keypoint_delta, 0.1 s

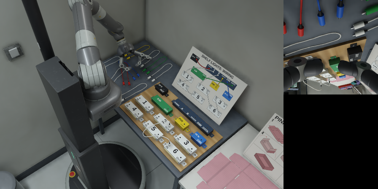R -55 1259 1290, 41 76 -50, 89 -22 40, 22, tips 0 -24 158, 30 123 159, 0 21 160, -30 125 157. Base. Camera 2187, 0 76 64, 100 0 0

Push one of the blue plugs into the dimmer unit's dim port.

R497533509496497492503500500t500500500i500503497m500500500r500500500 B500500500
